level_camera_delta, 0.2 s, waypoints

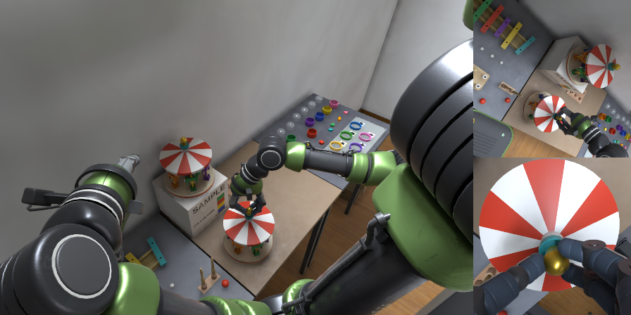R 35 748 543, 7 100 0, 98 -7 17, 9, tips 0 -13 144, 12 13 146, -12 14 146. L -175 372 275, -20 81 55, 16 -52 84, 126, tips 0 75 145, 12 -74 147, -12 -74 147. Base. Camera 934, 0 70 72, 100 0 0

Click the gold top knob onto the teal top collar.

R500509500500500500491t500524487i500478489m500478489 L500500500 B500500500
